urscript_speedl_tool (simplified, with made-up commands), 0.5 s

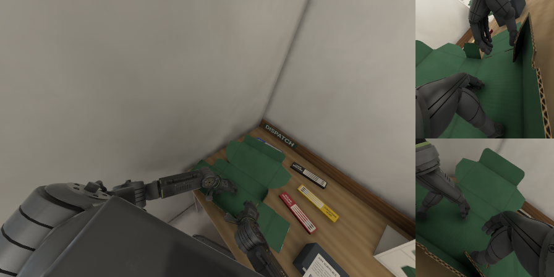R 160 700 162, -12 98 18, 63 -7 77, 45, tips 14 11 104, 18 69 106, 4 69 105, -10 69 102, -23 71 92. L 95 745 255, 3 100 -2, -100 3 -5, 81, tips 14 7 102, 18 -89 104, 3 -90 105, -11 -90 102, -24 -88 86. Base. Head 24 49. Camera 758, 0 76 65, 100 0 0

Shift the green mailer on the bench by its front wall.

right: speedl(in_tool([-0.068, 0.071, -0.105, -0.19, 0.02, -0.15]), a=5)
right: rq_move(105)
right: set_thumb([-0.002, 0.001, 0.000])
right: set_index([0.000, 0.000, 0.000])
right: set_middle([0.000, 0.000, 0.000])
right: set_ring([0.000, 0.000, 0.000])
right: set_little([0.000, 0.000, 0.000])
left: speedl(in_tool([0.000, 0.000, 0.000, 0.00, 0.00, 0.00]), a=5)
left: rq_move(37)
left: set_thumb([-0.002, 0.001, 0.000])
left: set_index([0.000, 0.000, 0.000])
left: set_middle([0.000, 0.000, 0.000])
left: set_ring([0.000, 0.000, 0.000])
left: set_little([0.000, 0.000, 0.000])
set_base([0.000, 0.000, 0.000])
set_head([0.00, 0.00])
